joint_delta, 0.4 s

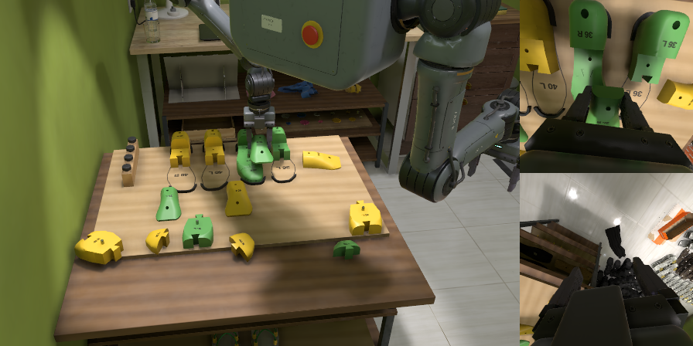R joints -1 0 4 101 1 -100 -5, 425 -276 162, 0 0 -100, 0 -100 0, 94. L joints 39 73 -96 111 -39 -31 -21, 227 374 96, -1 0 -100, 70 -71 -1, 52. Torso joints 638. Base. Camera -768 -568 892, 61 57 -55, 68 -73 -1

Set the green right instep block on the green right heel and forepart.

R500501500500500500500500 L493540508437532578422490 B500500500
